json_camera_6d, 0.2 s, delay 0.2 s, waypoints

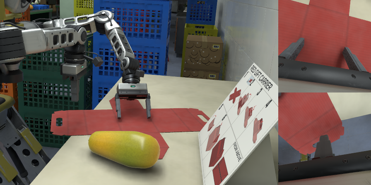R -214 17 1174, -5 96 28, -14 27 -95, 0. L -19 84 1298, 8 92 -39, -98 0 -20, 100. Base. Camera 1266, 5 -96 -28
{"right": {"position": [-0.214, 0.017, 1.174], "rotation": [0.988, 0.088, -0.124, -0.144, 0.272, -0.951], "gripper": 0.000}, "left": {"position": [-0.019, 0.084, 1.298], "rotation": [0.185, -0.399, -0.898, -0.979, 0.002, -0.203], "gripper": 0.100}, "base": [0.000, 0.000, 0.000]}

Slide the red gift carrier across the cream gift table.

{"right": {"position": [-0.214, 0.017, 1.174], "rotation": [0.988, 0.088, -0.124, -0.144, 0.273, -0.951], "gripper": 0.000}, "left": {"position": [-0.019, 0.092, 1.301], "rotation": [0.182, -0.399, -0.899, -0.980, 0.006, -0.201], "gripper": 0.100}, "base": [0.000, 0.000, 0.000]}
